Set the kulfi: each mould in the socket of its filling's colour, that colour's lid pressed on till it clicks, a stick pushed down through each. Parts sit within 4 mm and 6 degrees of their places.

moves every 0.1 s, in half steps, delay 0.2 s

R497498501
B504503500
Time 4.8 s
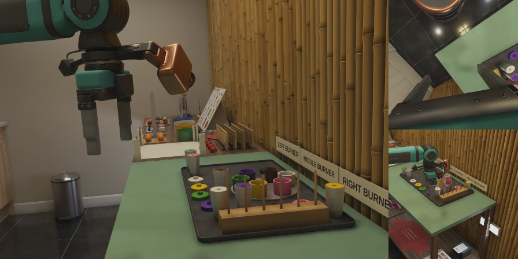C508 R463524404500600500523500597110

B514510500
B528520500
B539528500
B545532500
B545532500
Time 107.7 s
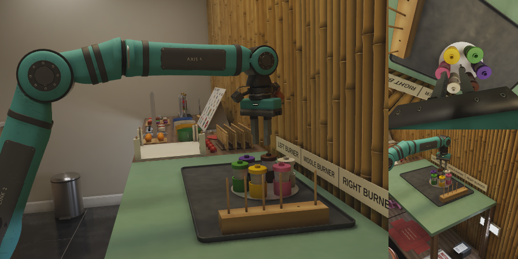C508 R545547498500600500427500568027

R446492356
R446492356
R445494358
R447498362
R453502377
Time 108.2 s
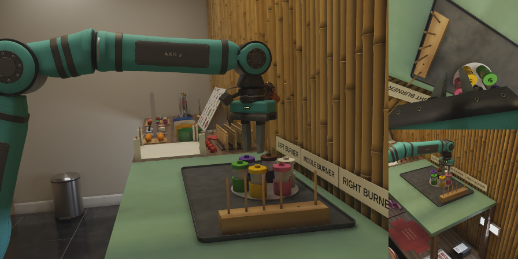C508 R535546471500600500427500569027

R459506394
R470512423
R479514449
R488512472
hold
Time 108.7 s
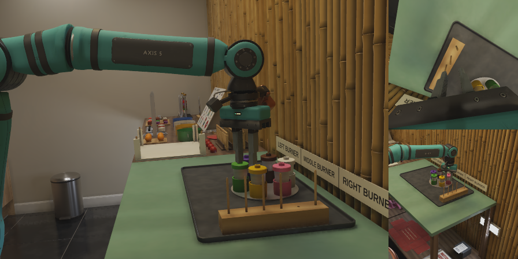C508 R527547450500600500427500568027

hold
hold
hold
R498506499
R498518499
R498538499
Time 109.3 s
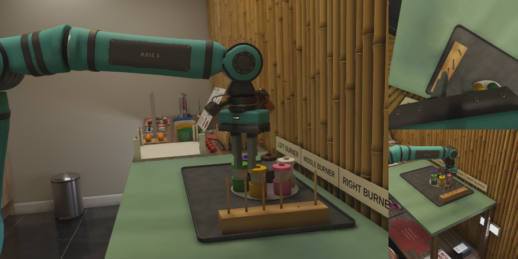C508 R527549448500600500427500569027

R498552499
R496556500
R496552500
R496538500
R498526499
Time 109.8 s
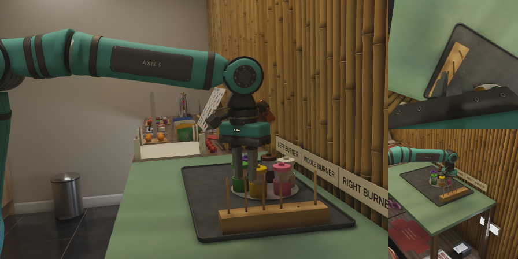C508 R527557448500600500427500569027

R498514499
hold
hold
R498498499501500498473
hold
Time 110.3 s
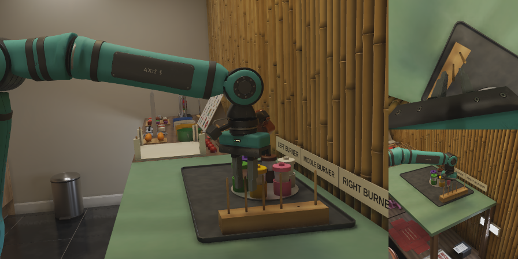C508 R526562448500600500427500569027

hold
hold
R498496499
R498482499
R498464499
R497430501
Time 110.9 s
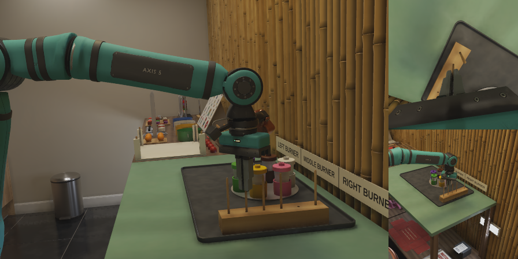C508 R526562448500600500427500569004

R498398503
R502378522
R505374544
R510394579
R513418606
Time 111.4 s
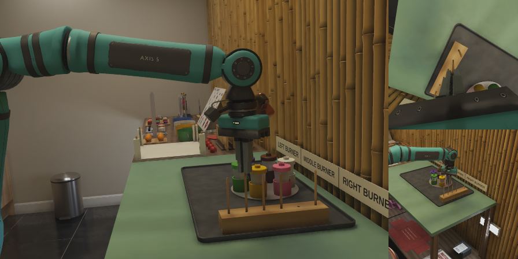C508 R527549448501600500427500569005

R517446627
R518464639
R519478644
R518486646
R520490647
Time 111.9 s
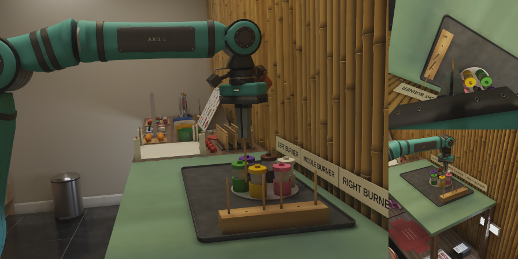C508 R530534467500600499427501569004

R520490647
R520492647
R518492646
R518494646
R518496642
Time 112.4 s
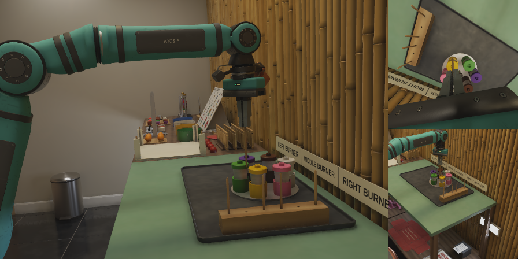C508 R533532492500600499427501569004

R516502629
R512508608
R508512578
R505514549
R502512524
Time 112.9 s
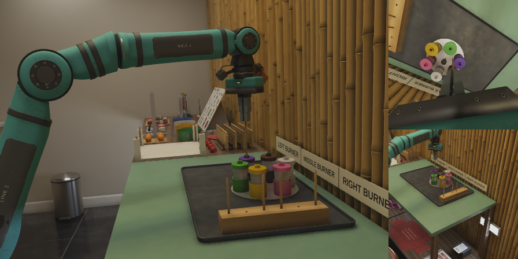C508 R537533521500600499427501569004

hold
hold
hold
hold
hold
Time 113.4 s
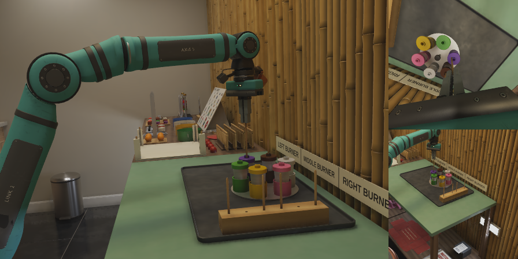C508 R538535527500600500427501569004

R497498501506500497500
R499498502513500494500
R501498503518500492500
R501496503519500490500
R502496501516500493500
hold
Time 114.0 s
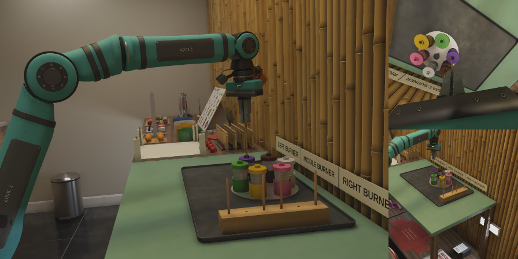C508 R539535528503600504427499569004

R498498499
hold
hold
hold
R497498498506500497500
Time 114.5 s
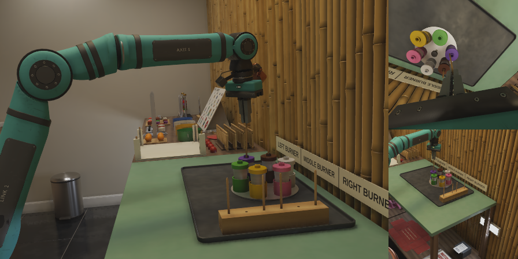C508 R539535528506599510427497568004

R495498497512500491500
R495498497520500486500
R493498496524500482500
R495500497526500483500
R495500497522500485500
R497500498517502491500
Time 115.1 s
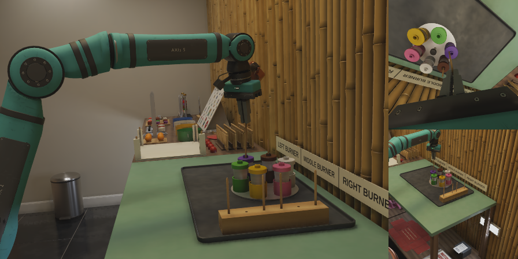C508 R539535528510598516427496568004

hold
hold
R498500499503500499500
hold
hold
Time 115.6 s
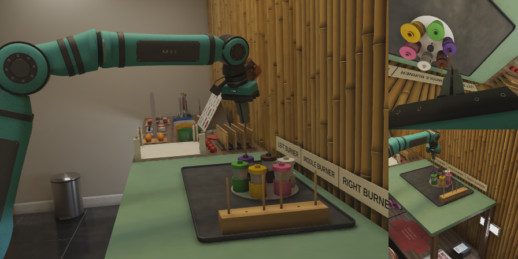C508 R538534528518594527427494568004

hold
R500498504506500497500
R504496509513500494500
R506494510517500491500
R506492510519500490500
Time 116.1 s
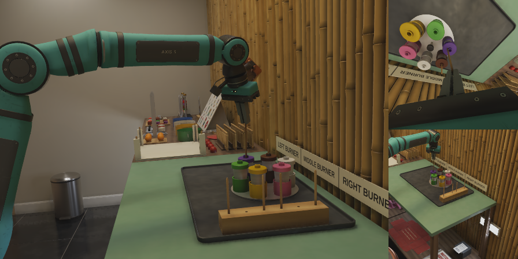C508 R539534528519594528427494568004

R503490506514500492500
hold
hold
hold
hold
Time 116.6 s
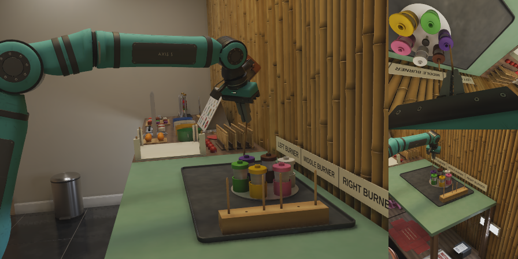C508 R540534530524590537427491567004

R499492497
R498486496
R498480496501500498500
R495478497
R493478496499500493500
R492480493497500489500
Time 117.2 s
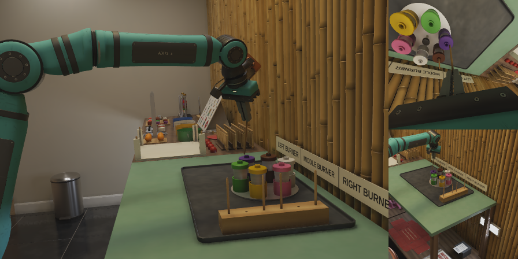C508 R540532529524589538427491567004

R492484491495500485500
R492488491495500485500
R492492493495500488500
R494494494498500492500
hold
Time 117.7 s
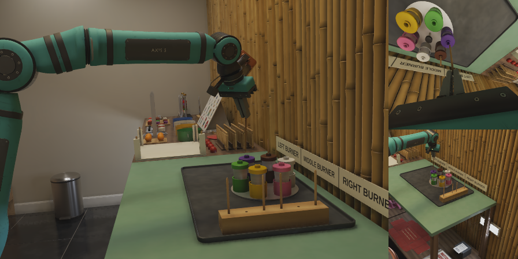C508 R539530528530588536426498567004

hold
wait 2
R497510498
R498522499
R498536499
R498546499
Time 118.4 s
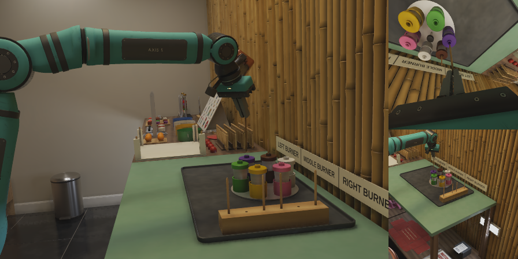C508 R539529528532588535426500567004

R497562498
R497578498
R498588499
R498592499
R498576499
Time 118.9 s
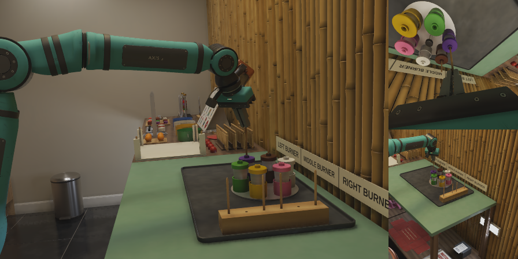C508 R539537528533588535426500567004

R498556499
R498534499
hold
hold
hold
